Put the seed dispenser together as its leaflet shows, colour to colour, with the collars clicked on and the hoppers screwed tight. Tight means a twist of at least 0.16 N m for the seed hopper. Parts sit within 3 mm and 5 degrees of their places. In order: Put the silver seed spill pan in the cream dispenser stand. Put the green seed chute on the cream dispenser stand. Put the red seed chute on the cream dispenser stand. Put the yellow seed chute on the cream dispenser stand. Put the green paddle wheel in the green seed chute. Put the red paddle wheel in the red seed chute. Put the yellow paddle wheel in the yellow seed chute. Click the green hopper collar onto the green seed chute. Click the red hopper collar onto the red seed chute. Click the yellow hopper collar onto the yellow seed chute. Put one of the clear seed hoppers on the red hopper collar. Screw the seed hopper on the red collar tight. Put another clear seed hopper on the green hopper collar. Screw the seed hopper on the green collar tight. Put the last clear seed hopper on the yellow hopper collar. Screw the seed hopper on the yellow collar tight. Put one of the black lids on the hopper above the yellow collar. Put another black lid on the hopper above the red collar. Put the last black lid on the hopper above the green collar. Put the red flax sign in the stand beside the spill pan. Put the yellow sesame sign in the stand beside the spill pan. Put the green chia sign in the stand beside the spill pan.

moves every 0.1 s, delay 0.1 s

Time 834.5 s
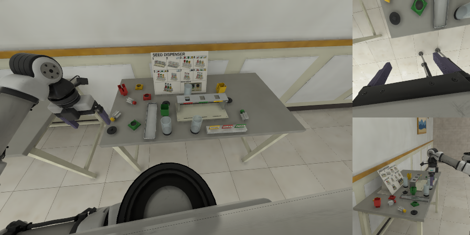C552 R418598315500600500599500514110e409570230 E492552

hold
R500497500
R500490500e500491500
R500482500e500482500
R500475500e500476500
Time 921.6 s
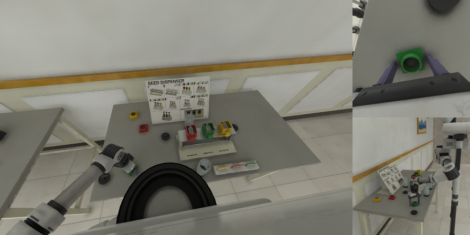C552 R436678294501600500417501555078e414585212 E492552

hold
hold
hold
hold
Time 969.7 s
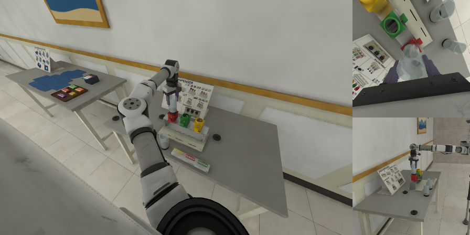C544 R494618408500600501416500446057e465566322 E527544

R500501500499555500500
R500501500500555500500
R500501500500555500500
R500501500500555500500
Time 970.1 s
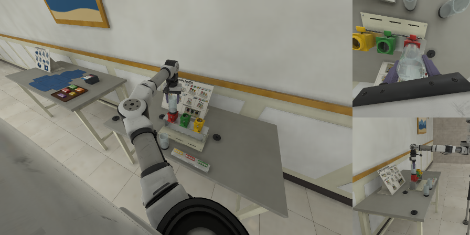C544 R494618408500600501402500521057e465567322 E527544

R500501500500555500500
R500501500500555500500
R500501500500556500500
R500501500500556500500
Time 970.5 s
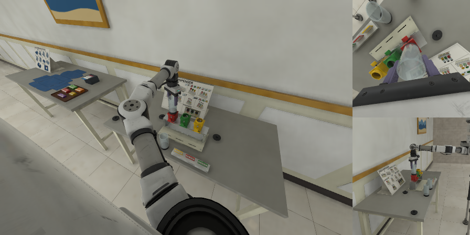C544 R494618408500600501446500584057e464568322 E527544

R500501500500555500500
R500501500500555501500
R500501500500555501500
R500501500500555500500
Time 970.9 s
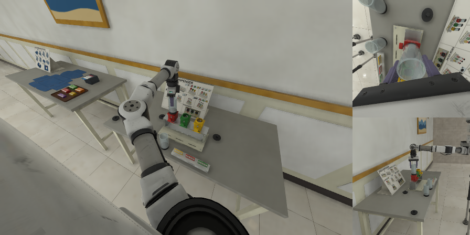C544 R494619408500600500521500598057e465569322 E527544

R500501500500555500500
R500501500500556500500
R500501500500556500500
R500501501500554500500
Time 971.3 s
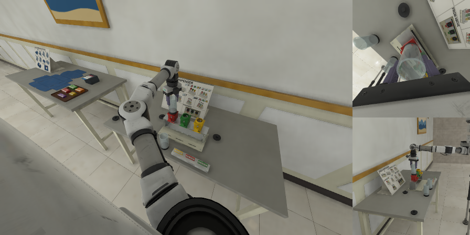C544 R494619408500600500584500554057e465569322 E527544

R500501501500547500500
R500501500500538500500
R500501500501523500500
hold
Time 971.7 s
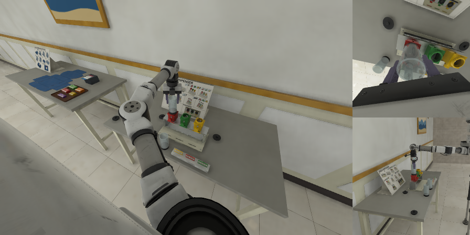C544 R494619408500600500600500496057e465570323 E527544

R500501501500501500500
hold
hold
R500501500501500500510
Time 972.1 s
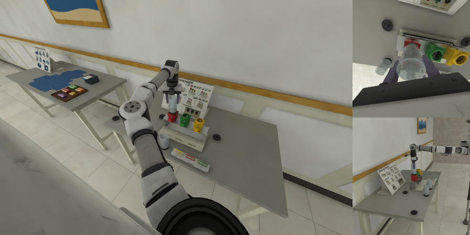C544 R494619408500600500600500492057e465570323 E527544

R500501500500500500509
hold
hold
R500499500501496500500
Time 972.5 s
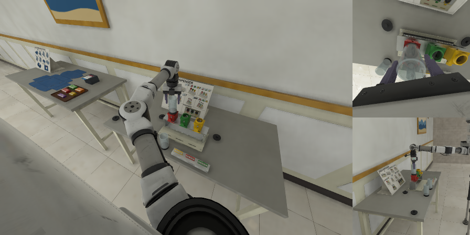C544 R494619408500600500600500492066e465570322 E527544

R500499500501477500500
R500499500500456500500
R500500500500444500500
R500500500500442500500
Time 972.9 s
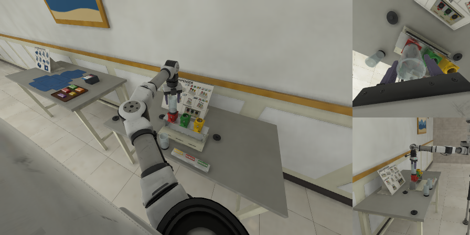C544 R494619408500600500595500533066e464569322 E527544

R500500500500442500500
R500500500500442500500
R500500501500442500500
R500500500500441500500e500502500
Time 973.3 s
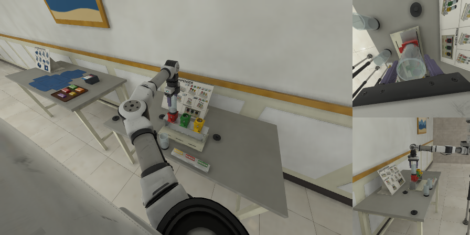C544 R494619408500600500540500592066e465568322 E527544

R500500500500441500500
R500501500500442500500
R500500500500442500500
R500500500500442500500
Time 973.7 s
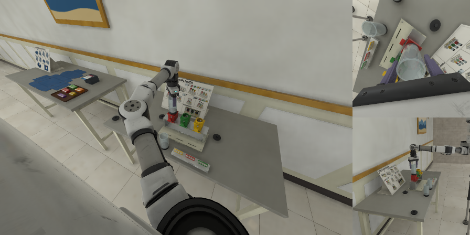C544 R494619408500600500460500592066e465569322 E527544

R500500500501442500500
R500500500501442500500
R500500500500442500500
R500500500500443500500
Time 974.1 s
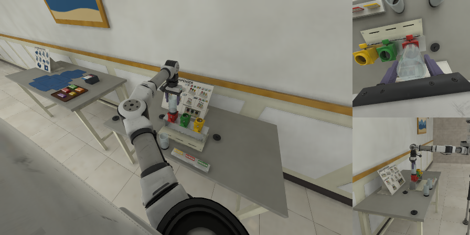C544 R494619408500600501405500533066e464568322 E527544

R500500500500449500500
R500500500500459500482
R500500500500476500500
hold
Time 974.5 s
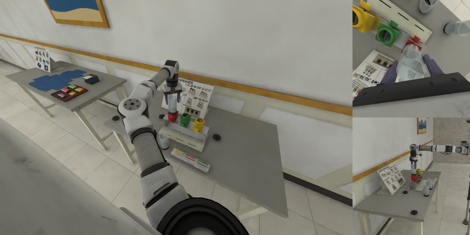C544 R494619408500600500405500468066e465567322 E527544

hold
hold
hold
hold
hold
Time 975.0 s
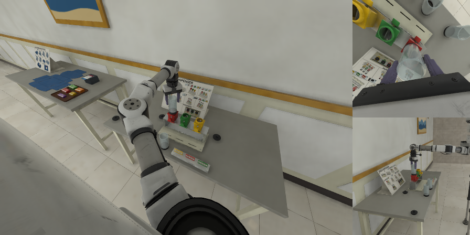C544 R494619408500600500406500465066e465567322 E527544

hold
hold
R500500500500504500500
R500500500500523500500
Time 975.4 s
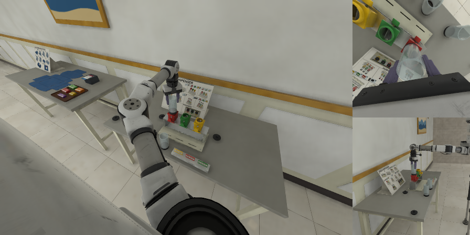C544 R494619408500600500406500465057e465567322 E527544

R500500500500544500500
R500500500500556500500
R500500500500558500500
R500500500500558500500
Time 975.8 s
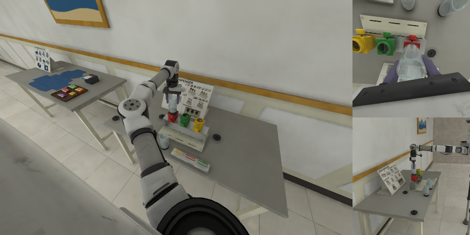C544 R494619408500600501403500526057e465567322 E527544

R500500500500558500500
R500500500500558500500
R500500500500559500500
R500500500500559500500
